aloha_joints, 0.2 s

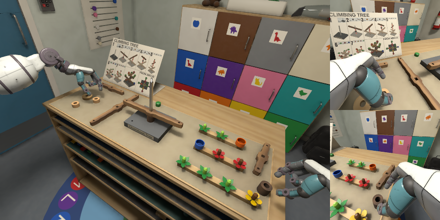R joints 102 84 -63 97 -69 52 -167, 731 -485 84, -3 53 -85, 100 4 -1, 31, tips 22 23 153, 22 93 155, 8 54 93. L joints 97 67 -48 84 103 -62 11, 826 442 85, -7 -53 -85, -99 13 0, 31, tips 22 -23 153, 22 -94 155, 8 -54 93. Torso joints 271. Base. Camera 277 -255 572, 73 34 -59, 46 -88 7
[1.694, 1.168, -0.843, 1.462, 1.792, -1.082, 0.194, 0.26, 0.022, -0.023, 0.153, 0.022, -0.094, 0.155, 0.008, -0.054, 0.093, 1.783, 1.460, -1.093, 1.687, -1.200, 0.906, -2.907, 0.26, 0.022, 0.023, 0.153, 0.022, 0.093, 0.155, 0.008, 0.054, 0.093, 0.271, 0.000, 0.000, 0.000]

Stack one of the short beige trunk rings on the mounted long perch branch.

[1.677, 1.173, -0.831, 1.408, 1.825, -1.094, 0.124, 0.26, 0.022, -0.023, 0.153, 0.022, -0.093, 0.155, 0.008, -0.055, 0.093, 1.783, 1.461, -1.093, 1.687, -1.199, 0.905, -2.908, 0.26, 0.022, 0.023, 0.153, 0.022, 0.093, 0.154, 0.008, 0.054, 0.094, 0.271, 0.000, 0.000, 0.000]
